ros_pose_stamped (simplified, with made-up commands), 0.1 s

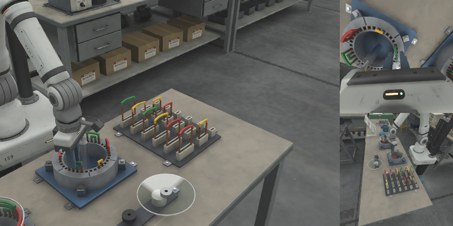R 448 53 959, -1 0 -100, 58 -82 -1, 19. Camera 1246 -345 1675, -60 59 -54, 68 73 3
pose: {position: {x: 0.4479, y: 0.0526, z: 0.9594}, orientation: {x: -0.953, y: -0.303, z: 0.003, w: 0.003}}
gripper: {position: 0.0190}

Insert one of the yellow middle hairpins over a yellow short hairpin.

pose: {position: {x: 0.4501, y: 0.0644, z: 0.9847}, orientation: {x: -0.948, y: -0.318, z: 0.003, w: 0.003}}
